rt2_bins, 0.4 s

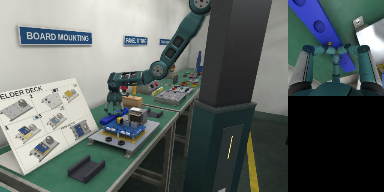R 452 251 822, 0 0 -100, -92 38 0, 6, tips 0 -10 136, 10 6 136, -10 6 137. Base. Camera -623 646 1270, 84 -47 -27, -47 -88 6

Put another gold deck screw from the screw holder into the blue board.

0 128 128 131 128 128 128 249 128 128 128 127 128 127 129 128 128 128 128 128
